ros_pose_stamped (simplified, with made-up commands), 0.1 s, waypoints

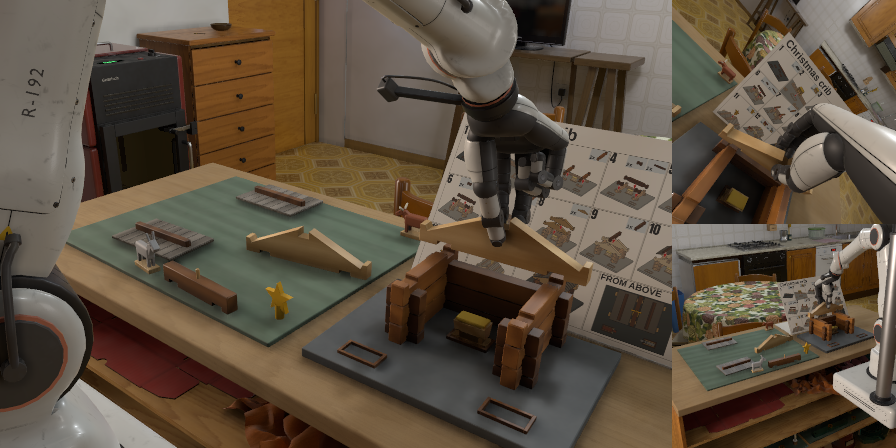R 662 -146 164, -1 -16 -99, 100 5 -2, 16, tips 21 47 177, 34 83 178, 9 84 178, -14 61 80, -31 60 72. Base. Camera -101 -455 502, 72 57 -39, 62 -78 1
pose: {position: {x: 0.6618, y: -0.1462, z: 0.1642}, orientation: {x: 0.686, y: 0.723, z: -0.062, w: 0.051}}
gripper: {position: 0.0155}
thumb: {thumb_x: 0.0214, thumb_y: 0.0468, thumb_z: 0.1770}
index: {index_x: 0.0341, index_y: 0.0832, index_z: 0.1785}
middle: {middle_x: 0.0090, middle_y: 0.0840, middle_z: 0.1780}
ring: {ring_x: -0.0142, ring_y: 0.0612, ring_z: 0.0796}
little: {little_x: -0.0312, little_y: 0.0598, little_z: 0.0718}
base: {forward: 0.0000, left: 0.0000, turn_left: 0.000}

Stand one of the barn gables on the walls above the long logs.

pose: {position: {x: 0.6621, y: -0.1455, z: 0.1614}, orientation: {x: 0.687, y: 0.722, z: -0.064, w: 0.056}}
gripper: {position: 0.0007}
thumb: {thumb_x: 0.0227, thumb_y: 0.0576, thumb_z: 0.1742}
index: {index_x: 0.0329, index_y: 0.0781, index_z: 0.1768}
middle: {middle_x: 0.0088, middle_y: 0.0796, middle_z: 0.1761}
ring: {ring_x: -0.0146, ring_y: 0.0608, ring_z: 0.0798}
little: {little_x: -0.0307, little_y: 0.0598, little_z: 0.0717}
base: {forward: 0.0001, left: -0.0008, turn_left: -0.001}
